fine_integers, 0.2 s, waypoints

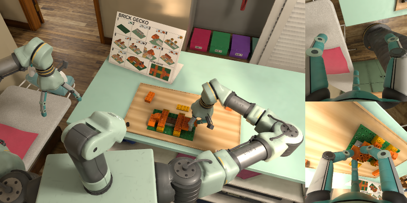R 417 -358 83, 13 12 -98, 34 93 16, 23, tips 0 -14 142, 21 7 145, -21 7 145. L 451 218 235, 0 0 -100, 0 -100 0, 142, tips 0 82 147, 71 -41 147, -71 -41 147. Base. Camera -209 -106 970, 65 -6 -76, -7 -100 2
41699,-35801,8347,5404,29799,2130,2327,0,-1425,14236,2146,724,14535,-2092,684,14503,45054,21758,23482,-31396,-3,29,14210,0,8201,14657,7108,-4104,14653,-7109,-4104,14653,0,0,0

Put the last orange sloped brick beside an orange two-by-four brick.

41726,-35789,7800,5165,29886,2335,849,0,-1364,14168,690,403,13964,-695,394,13956,45069,21778,23466,-31408,-6,29,14210,0,8202,14656,7110,-4105,14652,-7110,-4105,14652,1,1,2
